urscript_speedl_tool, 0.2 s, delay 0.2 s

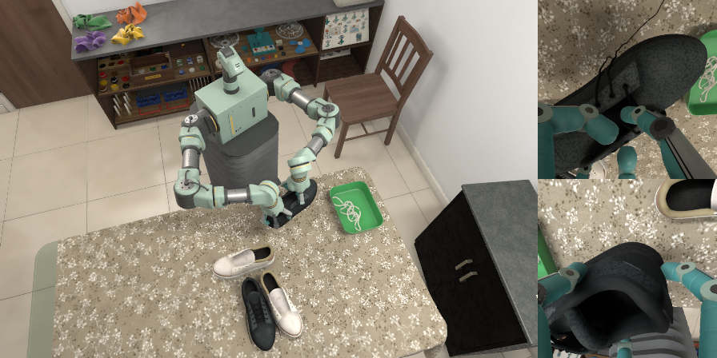R 10 1318 633, 15 98 13, -94 10 33, 90, tips 0 -57 146, 46 22 146, -47 22 147. L 105 1288 714, 3 100 4, 74 -5 67, 9, tips 0 0 147, 16 -9 109, -16 -10 109. Base. Camera 1564, -1 85 52, 100 1 0

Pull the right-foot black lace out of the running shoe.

speedl(in_tool([0.001, 0.001, 0.000, 0.00, 0.00, 0.00]), a=5) # right
rq_move(120) # right
set_thumb([0.000, 0.000, 0.000]) # right
set_index([0.000, 0.000, 0.000]) # right
set_middle([0.000, 0.000, 0.000]) # right
speedl(in_tool([0.002, -0.032, -0.003, 0.20, 0.00, 0.00]), a=5) # left
rq_move(238) # left
set_thumb([0.000, 0.000, 0.000]) # left
set_index([0.000, 0.000, 0.000]) # left
set_middle([0.000, 0.000, 0.000]) # left
set_base([0.000, 0.000, 0.00])
